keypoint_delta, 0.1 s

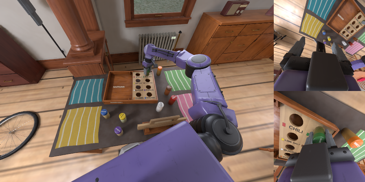R 93 569 604, 0 100 0, 77 0 64, 39. L -341 99 304, 0 100 0, 91 0 42, 94. Base. Head -25 55. Camera 640, 0 82 57, 100 0 0

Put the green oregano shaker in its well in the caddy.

R500501500503499503496499497 L500500500 B500500500 E500500
